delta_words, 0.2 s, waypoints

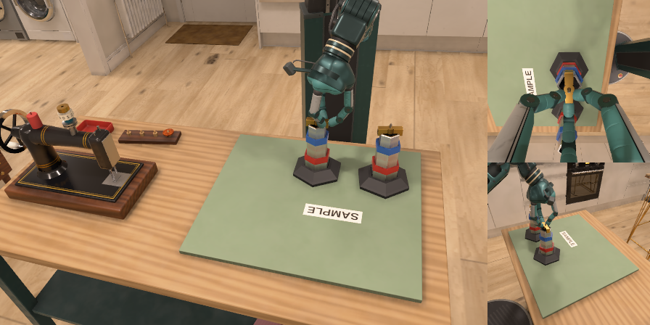R 133 541 781, -7 100 2, 74 4 67, 10, tips 0 -13 152, 13 7 152, -11 6 152. Base. Camera 713, -7 64 77, 99 11 0

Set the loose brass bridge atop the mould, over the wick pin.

R right 0 tipaway 0 open 3t500498500i501500500m499501500 B500500500
